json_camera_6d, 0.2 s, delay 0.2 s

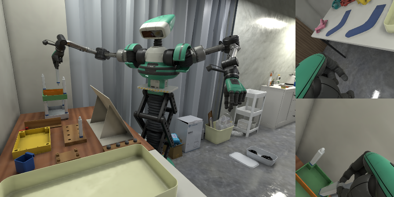R -697 -239 1230, -4 97 24, -74 -19 65, 1, tips 15 34 124, 16 55 125, 6 45 63, -11 43 56, -22 42 51. L 370 42 739, -5 97 25, 9 -25 96, 11, tips 15 -28 124, 16 -65 125, 6 -43 74, -10 -41 66, -21 -39 60. Base. Camera 479, 4 -97 -25
{"right": {"position": [-0.697, -0.239, 1.230], "rotation": [-0.672, 0.149, -0.725, -0.739, -0.191, 0.646], "gripper": 0.001, "thumb": [0.015, 0.034, 0.124], "index": [0.016, 0.055, 0.125], "middle": [0.006, 0.045, 0.063], "ring": [-0.011, 0.043, 0.056], "little": [-0.022, 0.042, 0.051]}, "left": {"position": [0.370, 0.042, 0.739], "rotation": [-0.995, -0.072, 0.076, 0.091, -0.249, 0.964], "gripper": 0.011, "thumb": [0.015, -0.028, 0.124], "index": [0.016, -0.065, 0.125], "middle": [0.006, -0.043, 0.074], "ring": [-0.010, -0.041, 0.066], "little": [-0.021, -0.039, 0.060]}, "base": [0.000, 0.000, 0.000]}

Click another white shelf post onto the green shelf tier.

{"right": {"position": [-0.707, -0.229, 1.300], "rotation": [-0.834, 0.100, -0.543, -0.551, -0.230, 0.802], "gripper": 0.000, "thumb": [0.018, 0.048, 0.119], "index": [0.018, 0.043, 0.120], "middle": [0.006, 0.045, 0.063], "ring": [-0.011, 0.043, 0.056], "little": [-0.022, 0.042, 0.051]}, "left": {"position": [0.370, 0.042, 0.739], "rotation": [-0.995, -0.071, 0.076, 0.091, -0.249, 0.964], "gripper": 0.012, "thumb": [0.015, -0.028, 0.124], "index": [0.015, -0.065, 0.125], "middle": [0.006, -0.044, 0.074], "ring": [-0.010, -0.041, 0.066], "little": [-0.021, -0.039, 0.060]}, "base": [0.000, 0.000, 0.000]}
